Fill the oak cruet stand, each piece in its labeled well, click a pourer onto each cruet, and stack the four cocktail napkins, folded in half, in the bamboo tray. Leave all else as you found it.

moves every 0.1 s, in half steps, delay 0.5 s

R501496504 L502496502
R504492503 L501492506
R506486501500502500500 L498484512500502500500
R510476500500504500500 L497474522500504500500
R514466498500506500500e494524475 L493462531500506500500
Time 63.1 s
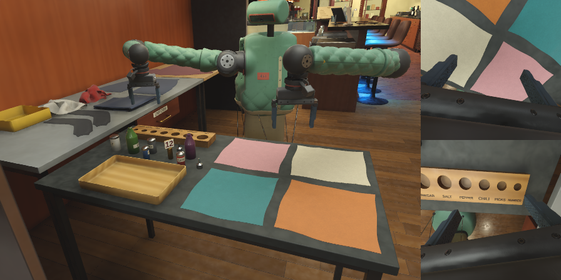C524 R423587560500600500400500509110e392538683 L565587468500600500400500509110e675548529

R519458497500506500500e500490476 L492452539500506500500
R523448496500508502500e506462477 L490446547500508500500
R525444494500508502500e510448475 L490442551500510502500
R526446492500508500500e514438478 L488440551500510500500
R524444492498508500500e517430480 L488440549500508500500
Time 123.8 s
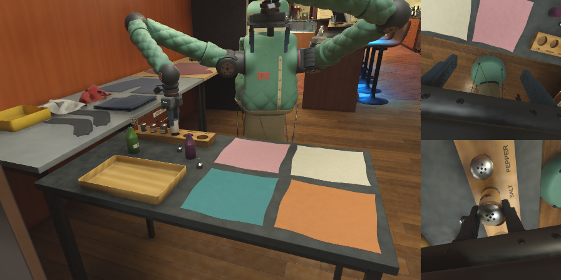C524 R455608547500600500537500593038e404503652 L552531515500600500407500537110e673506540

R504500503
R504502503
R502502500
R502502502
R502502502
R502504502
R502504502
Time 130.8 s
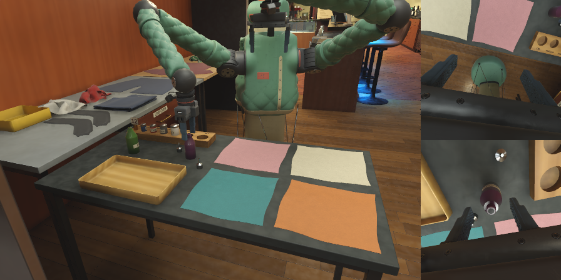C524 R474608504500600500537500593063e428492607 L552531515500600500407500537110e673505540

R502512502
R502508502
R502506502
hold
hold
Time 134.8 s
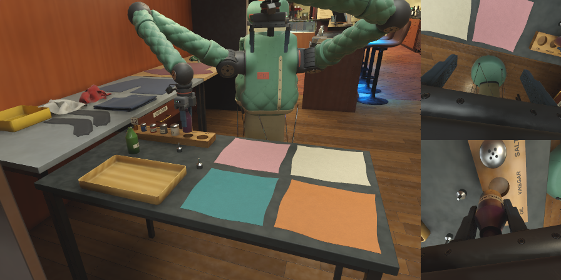C524 R470605537500600499537500593044e414492636 L552531515500600500407500537110e673505540

hold
hold
hold
R504498501
R504500501
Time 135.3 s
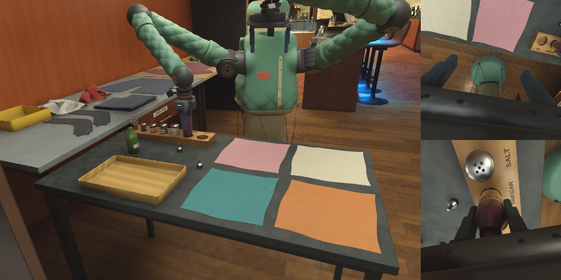C524 R470611541500600500537500593044e413494637 L552532515500600500407500537110e673505540

R504502501
R502500502
R502502502
R502504502
R502506502
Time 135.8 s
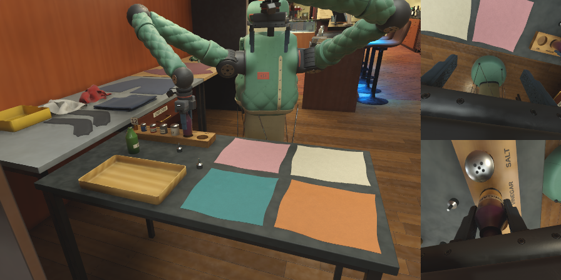C524 R470611541500600500537500593044e413494637 L552531515500600500407500537110e673505540

R502504502
R502504502
R502504502
R502506502
R502504502
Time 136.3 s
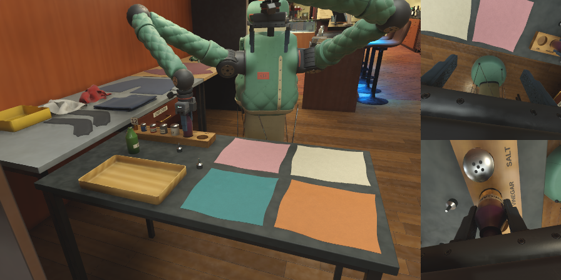C524 R470613541500600500537500593044e413494635 L552531515500600500407500537110e673505540

R502504502
R502504502
R502504502
R502504502
R502506502
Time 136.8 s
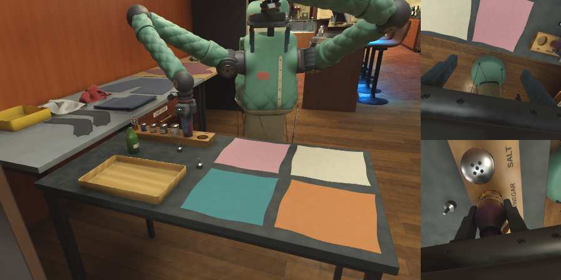C524 R470615541500600500537500593044e413495634 L552531515500600500407500537110e673505540

R502504500
R502500500
hold
hold
R502500502500500500520
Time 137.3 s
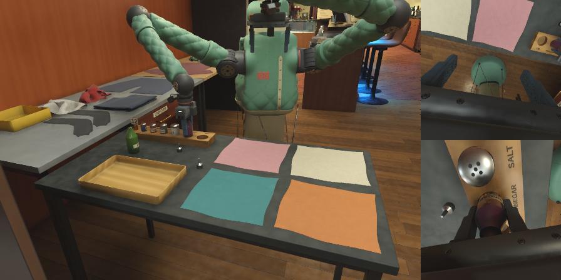C524 R470618541500600500537500593044e413496633 L552531515500600500407500537110e673505540

hold
hold
hold
R502490502
R502482502
R502470502
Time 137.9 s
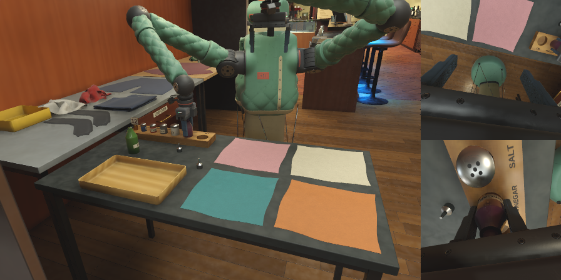C524 R470619541500600500537500593044e413496632 L552531515500600500407500537110e673505540

R502458502
R502446502
R502436502
R502436502
R502442502
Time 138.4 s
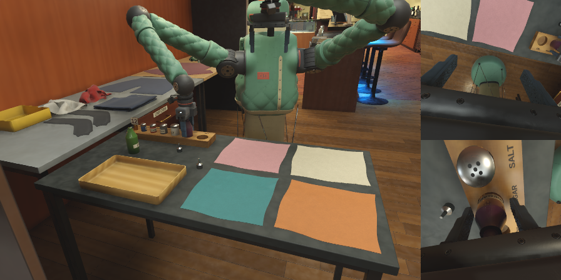C524 R470618541500600500537500593064e413496633 L552531515500600500407500537110e673505540

R502454502
R502466500
R502478500
hold
hold
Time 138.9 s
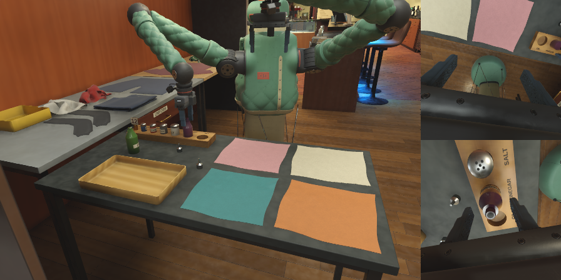C524 R470606541500600500537500593064e413492640 L552531515500600500407500537110e673505540

hold
R490496498
R479496495
R465496490
R454496487
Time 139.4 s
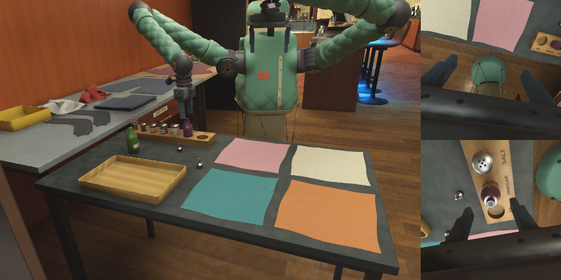C524 R470597541500600500537500593064e413491643 L552531515500600500407500537110e673505540

R442494481
R433494477500500500503
R429494476
R429496476
R430496479
R430494479
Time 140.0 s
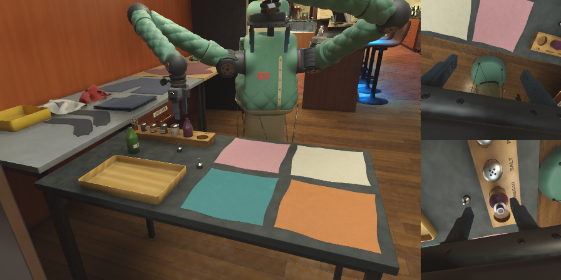C524 R463597539500600500537500593064e411493644 L552531515500600500407500537110e673505540

R429494476
R431494477
R431494477
R429494476
R431496477
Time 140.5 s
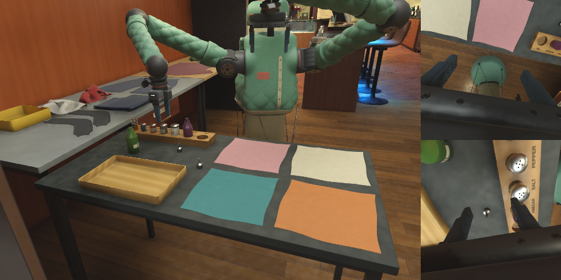C524 R444597533501600500537500593067e407499647 L552531515500600500407500537110e673505540

R432496479
R444510483
R459528487
R479550495
R494562499
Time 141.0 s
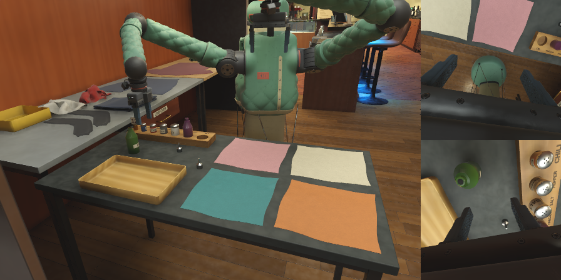C524 R425596526501600500537500593067e405504646 L552531515500600500407500537110e673505540

R502562502
R504554503
R503538505
R502526502
R502516502
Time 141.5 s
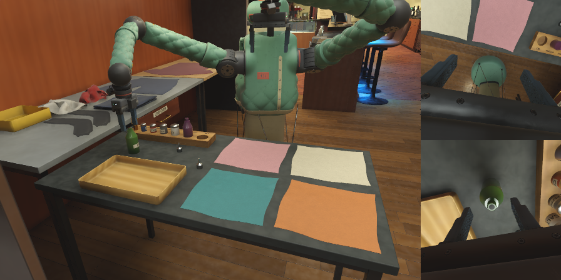C524 R412601522501600500537500593067e404508643 L552531515500600500407500537110e673505540

R502512502
R502508502
R502504502
R502500502
hold
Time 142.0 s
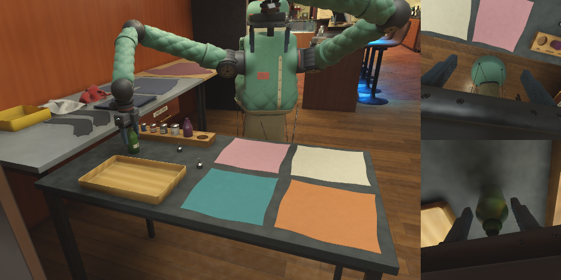C524 R412616522500600500537500593067e403511639 L552531515500600500407500537110e673505540

hold
R502496502500500502494
hold
hold
hold
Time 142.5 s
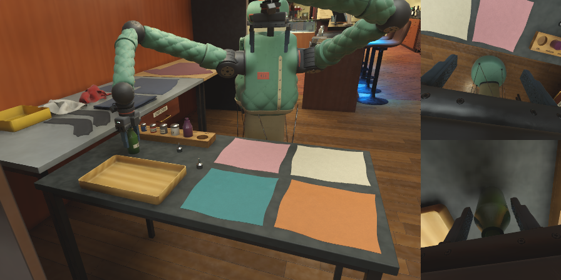C524 R412619522500600500537500593067e403512638 L552531515500600500407500537110e673505540

R502494502500500500494
hold
R502496502500500500494
R502496502
R502496502500500500494
hold
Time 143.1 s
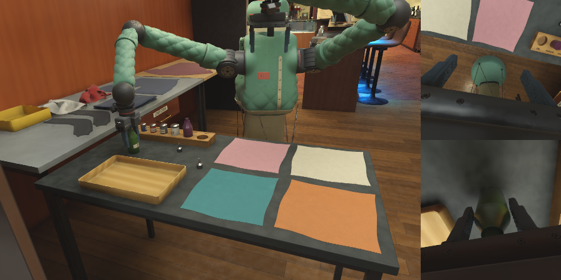C524 R412619522499600500537500593061e403512638 L552531515500600500407500537110e673505540

hold
hold
R502486502
R502476502
R502460502
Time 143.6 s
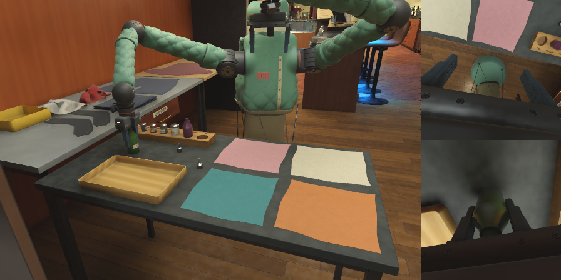C524 R412619522500600500537500593050e403512638 L552531515500600500407500537110e673505540

R504446503
R508438501
R516440501
R532454501
R546470501e509490481
R561482502
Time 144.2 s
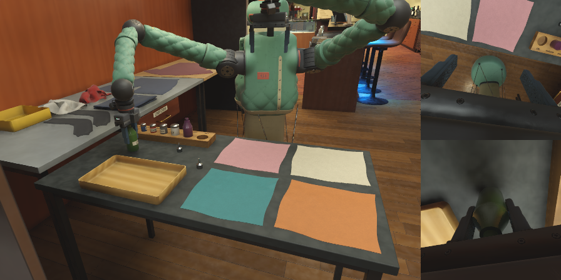C524 R412614522500600500537500593050e403511640 L552531515500600500407500537110e673505540

R567492501
R573494500
R571494499
R573494501
R573494501
